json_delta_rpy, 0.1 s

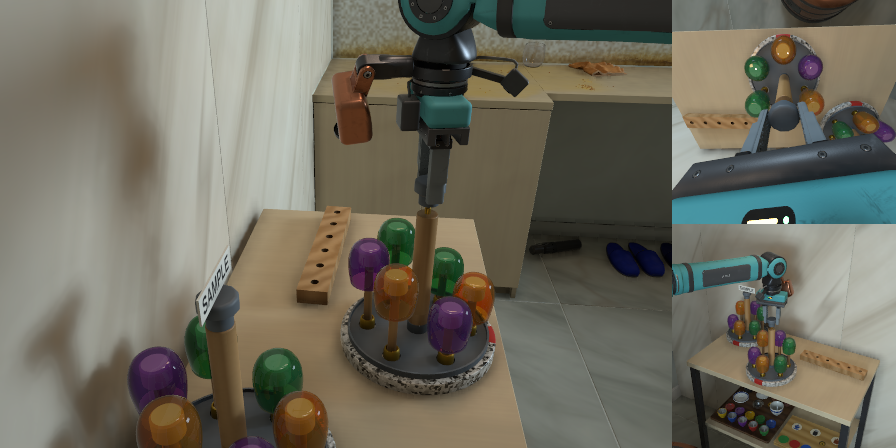R 531 -271 1027, 0 0 -100, -14 99 0, 38. Camera 620 371 1316, 4 -88 -47, -100 -4 0

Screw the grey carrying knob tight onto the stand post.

{"arm": {"position": {"x": -0.3, "y": -0.8, "z": -3.2}, "grip": 0.32}}
